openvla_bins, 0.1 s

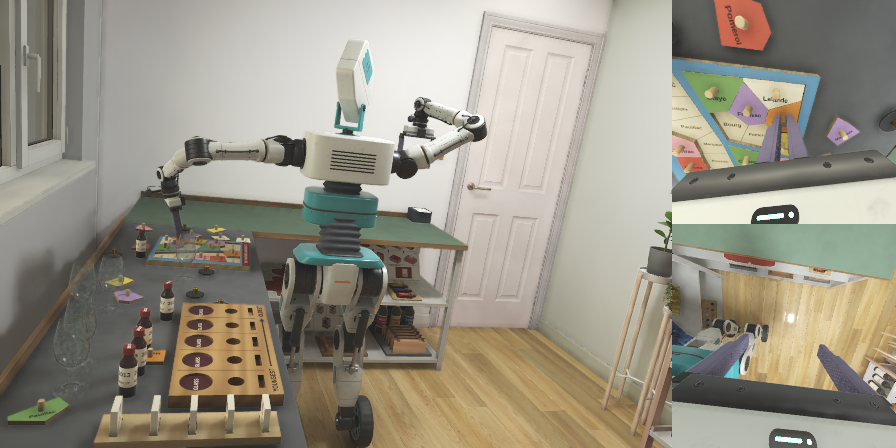R 344 -266 2250, -13 97 22, 97 7 25, 128. L -630 47 2044, 10 94 31, -43 -25 87, 11. Base. Camera 614, 13 -97 -22

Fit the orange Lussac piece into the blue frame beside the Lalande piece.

128 128 128 128 128 128 255 128 128 128 128 128 128 62 128 128 128
